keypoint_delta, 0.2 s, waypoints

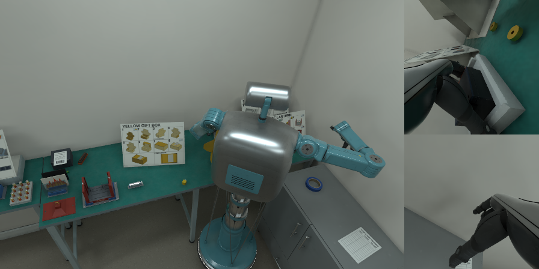R 952 1134 1131, 8 98 -16, 99 -6 11, 69, tips 15 -11 123, 15 104 124, 6 44 74. L 247 1437 1618, 15 89 43, -97 21 -10, 96, tips 16 23 117, 21 -113 118, 4 -111 123. Base. Camera 1472, 4 68 74, 100 -6 0

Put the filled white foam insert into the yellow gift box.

R500500500t500501500i501500500m500500500 L501471499497500502497501503t498488504i500511504m499514502 B500500500
